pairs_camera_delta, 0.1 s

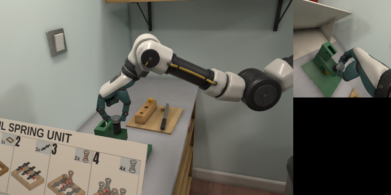R -92 60 671, 5 91 42, -100 7 -3, 24, tips 15 26 124, 24 65 125, 7 65 125, -10 43 56, -22 41 51. Base. Camera 518, -4 -91 -42

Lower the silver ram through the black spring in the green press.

position x=+1 y=+4 z=+2 grip=-13 thumb thumb_x=+0 thumb_y=+2 thumb_z=+0 index index_x=-1 index_y=-1 index_z=-1 middle middle_x=+0 middle_y=-1 middle_z=+0 ring ring_x=+0 ring_y=-1 ring_z=+0 little little_x=+1 little_y=-1 little_z=+1 | base forward=+0 left=+0 turn_left=+0.0
